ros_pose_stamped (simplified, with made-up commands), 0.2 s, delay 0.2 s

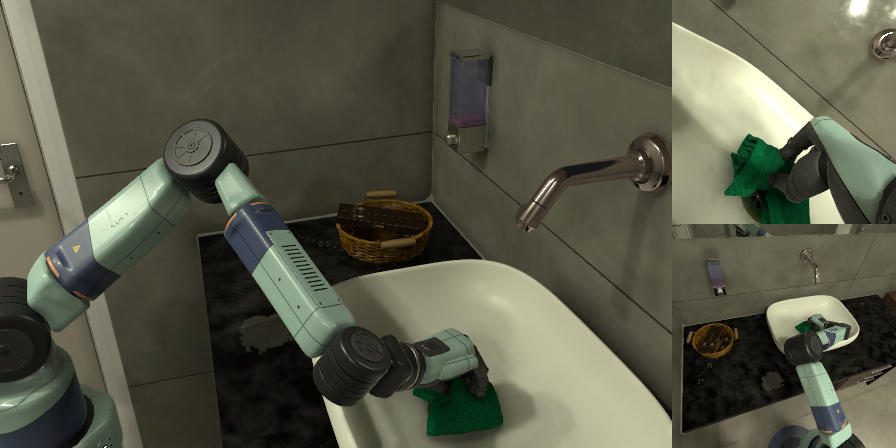R 617 281 78, 23 40 -89, 44 77 46, 10, tips 17 26 125, 21 51 126, 6 51 127, -13 49 122, -27 50 109. Camera 829 -441 729, -44 77 -46, 88 47 -5
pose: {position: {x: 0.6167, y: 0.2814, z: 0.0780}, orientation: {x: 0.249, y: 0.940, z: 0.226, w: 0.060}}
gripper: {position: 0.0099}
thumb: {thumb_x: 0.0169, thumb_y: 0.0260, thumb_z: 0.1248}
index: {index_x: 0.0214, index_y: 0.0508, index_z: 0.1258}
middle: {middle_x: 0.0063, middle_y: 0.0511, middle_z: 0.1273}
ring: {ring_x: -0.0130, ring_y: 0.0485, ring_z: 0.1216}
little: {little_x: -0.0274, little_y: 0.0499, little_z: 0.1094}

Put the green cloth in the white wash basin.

pose: {position: {x: 0.6168, y: 0.2815, z: 0.0777}, orientation: {x: 0.249, y: 0.939, z: 0.227, w: 0.060}}
gripper: {position: 0.0691}
thumb: {thumb_x: 0.0144, thumb_y: 0.0010, thumb_z: 0.1236}
index: {index_x: 0.0197, index_y: 0.0896, index_z: 0.1248}
middle: {middle_x: 0.0038, middle_y: 0.0870, middle_z: 0.1250}
ring: {ring_x: -0.0130, ring_y: 0.0869, ring_z: 0.1223}
little: {little_x: -0.0281, little_y: 0.0882, little_z: 0.1095}
